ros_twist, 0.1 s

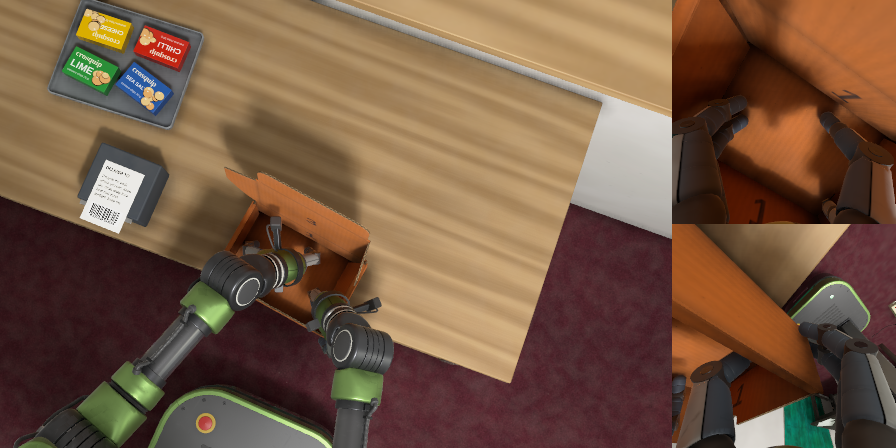R 465 -46 802, -14 11 -98, -68 -73 2, 32, tips 0 -24 143, 12 24 145, -12 25 145. L 557 77 802, 28 16 -95, 38 -92 -4, 80, tips 0 50 146, 12 -48 147, -12 -48 146. Base. Camera 428 -82 2309, 14 6 -99, 40 -92 0

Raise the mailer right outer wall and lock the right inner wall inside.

right_twist: {linear: {x: -0.014, y: -0.007, z: -0.003}, angular: {x: -0.05, y: 0.05, z: 0.10}}
right_gripper: {position: 0.013}
right_thumb: {thumb_x: 0.000, thumb_y: 0.018, thumb_z: -0.003}
right_index: {index_x: 0.000, index_y: -0.024, index_z: -0.001}
right_middle: {middle_x: 0.000, middle_y: -0.017, middle_z: -0.001}
left_twist: {linear: {x: 0.000, y: 0.000, z: 0.000}, angular: {x: 0.00, y: 0.00, z: 0.00}}
left_gripper: {position: 0.086}
left_thumb: {thumb_x: 0.000, thumb_y: 0.000, thumb_z: 0.000}
left_index: {index_x: 0.000, index_y: 0.000, index_z: 0.000}
left_middle: {middle_x: 0.000, middle_y: 0.000, middle_z: 0.000}
cmd_vel: {linear: {x: 0.000, y: 0.000}, angular: {z: 0.00}}
